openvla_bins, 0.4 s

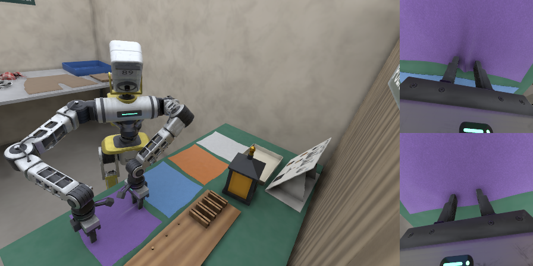R -415 385 751, -13 86 50, 76 41 -51, 41. L -282 319 898, -13 85 50, -75 -41 51, 33. Base. Camera 1596, 13 -86 -50

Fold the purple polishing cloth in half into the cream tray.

128 128 128 128 127 129 88 128 128 128 127 128 128 64 128 128 128
